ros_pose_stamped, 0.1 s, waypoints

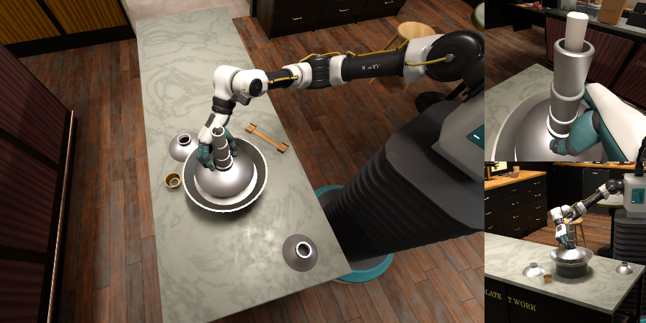R 525 -400 962, 2 50 -86, 100 -3 0, 65, tips 14 7 125, 24 87 125, 6 87 126, -10 42 60, -21 40 54. Base. Camera 661 -91 1537, -27 -41 -87, -82 57 -1
pose: {position: {x: 0.5251, y: -0.4002, z: 0.9620}, orientation: {x: -0.692, y: -0.674, z: -0.188, w: 0.180}}
gripper: {position: 0.0653}
thumb: {thumb_x: 0.0145, thumb_y: 0.0066, thumb_z: 0.1247}
index: {index_x: 0.0236, index_y: 0.0869, index_z: 0.1254}
middle: {middle_x: 0.0058, middle_y: 0.0868, middle_z: 0.1255}
ring: {ring_x: -0.0099, ring_y: 0.0416, ring_z: 0.0596}
little: {little_x: -0.0215, little_y: 0.0398, little_z: 0.0537}
base: {forward: 0.0000, left: 0.0000, turn_left: 0.000}

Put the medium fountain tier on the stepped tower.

pose: {position: {x: 0.5249, y: -0.4031, z: 0.9635}, orientation: {x: -0.691, y: -0.672, z: -0.191, w: 0.187}}
gripper: {position: 0.0663}
thumb: {thumb_x: 0.0146, thumb_y: 0.0069, thumb_z: 0.1247}
index: {index_x: 0.0236, index_y: 0.0876, index_z: 0.1253}
middle: {middle_x: 0.0057, middle_y: 0.0874, middle_z: 0.1255}
ring: {ring_x: -0.0099, ring_y: 0.0393, ring_z: 0.0634}
little: {little_x: -0.0216, little_y: 0.0390, little_z: 0.0569}
base: {forward: 0.0001, left: 0.0000, turn_left: 0.001}
